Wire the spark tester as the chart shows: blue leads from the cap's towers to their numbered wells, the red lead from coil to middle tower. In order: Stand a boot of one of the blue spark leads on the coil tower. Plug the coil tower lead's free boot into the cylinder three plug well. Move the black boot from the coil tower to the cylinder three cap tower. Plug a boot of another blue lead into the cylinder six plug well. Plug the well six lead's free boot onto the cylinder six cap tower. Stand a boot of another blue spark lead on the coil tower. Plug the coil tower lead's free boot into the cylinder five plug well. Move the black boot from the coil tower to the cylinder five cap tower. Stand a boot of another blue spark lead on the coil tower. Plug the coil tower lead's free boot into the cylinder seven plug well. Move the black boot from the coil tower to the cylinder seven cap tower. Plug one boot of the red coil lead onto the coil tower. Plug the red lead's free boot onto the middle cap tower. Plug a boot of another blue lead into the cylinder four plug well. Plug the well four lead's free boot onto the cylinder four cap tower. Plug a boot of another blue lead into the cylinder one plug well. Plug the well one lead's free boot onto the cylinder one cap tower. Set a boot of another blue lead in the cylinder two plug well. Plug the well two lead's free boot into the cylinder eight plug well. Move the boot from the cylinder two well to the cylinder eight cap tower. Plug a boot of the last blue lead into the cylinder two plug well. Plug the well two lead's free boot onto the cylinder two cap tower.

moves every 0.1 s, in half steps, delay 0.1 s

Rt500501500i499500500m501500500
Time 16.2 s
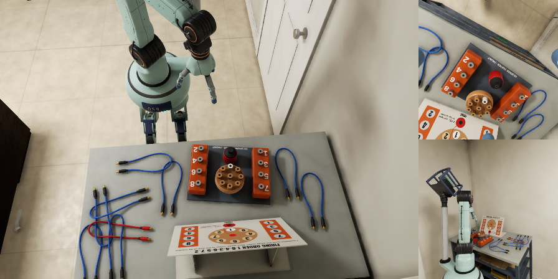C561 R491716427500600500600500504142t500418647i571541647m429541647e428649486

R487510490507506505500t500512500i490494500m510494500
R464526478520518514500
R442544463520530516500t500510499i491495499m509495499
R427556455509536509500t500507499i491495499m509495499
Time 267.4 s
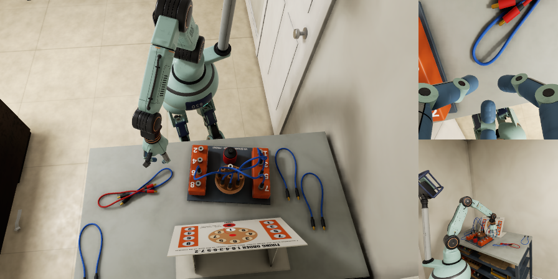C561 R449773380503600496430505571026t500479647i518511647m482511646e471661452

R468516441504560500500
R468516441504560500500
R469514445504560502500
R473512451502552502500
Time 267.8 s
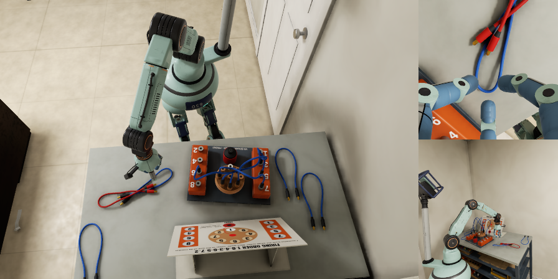C561 R443776367501600499469501595026t500479647i518511647m482511646e466670440

R478510462502540502500
R488506479500522502500
hold
hold
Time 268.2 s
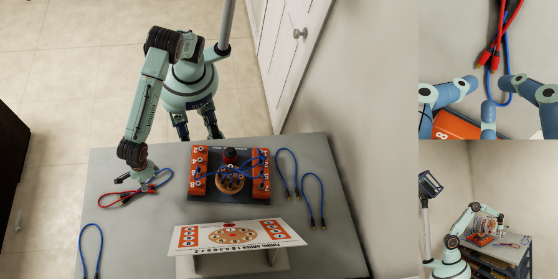C561 R439778360500600500493500600026t500479647i518511647m482511646e463677434

R500500500500500500500
hold
hold
R479496494
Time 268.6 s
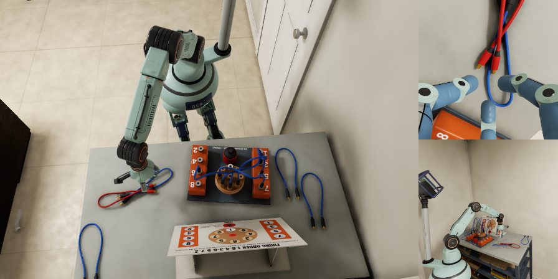C561 R439778360500600500493500600026t500479647i518511647m482511646e463677433

R457492484
R438490474
R429488471
R423486470
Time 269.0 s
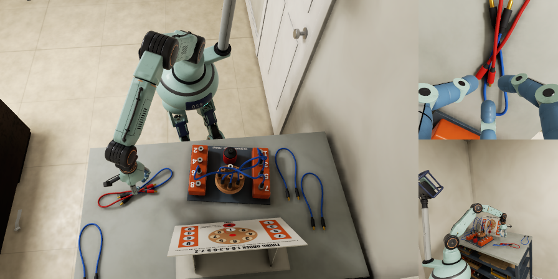C561 R429776356500600500493500600026t500479647i518511647m482511646e459680431

R425486470
R434490473
R450492479
R473496489
